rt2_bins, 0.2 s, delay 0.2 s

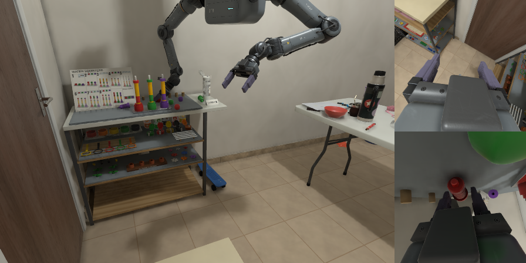R 196 -551 866, 52 -52 -68, 71 70 0, 49. L 357 320 1123, 78 0 -62, 0 -100 0, 94. Base. Camera 1100 876 1326, -63 -66 -41, -73 69 0

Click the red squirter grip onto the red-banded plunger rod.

0 128 128 127 128 128 128 229 128 128 128 128 128 128 0 128 128 128
